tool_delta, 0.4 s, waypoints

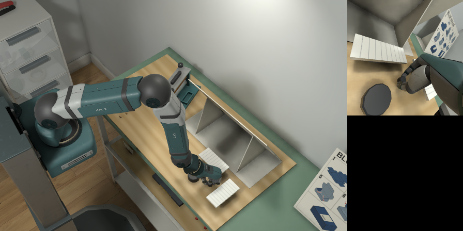R 113 1441 797, 0 100 0, 100 0 -5, 6, tips 15 30 124, 16 60 125, 6 44 67. Base. Camera 1467, -2 78 62, 100 2 0

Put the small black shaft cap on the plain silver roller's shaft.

R503498463500500500494t501510497i502491497m500500497 B500500500
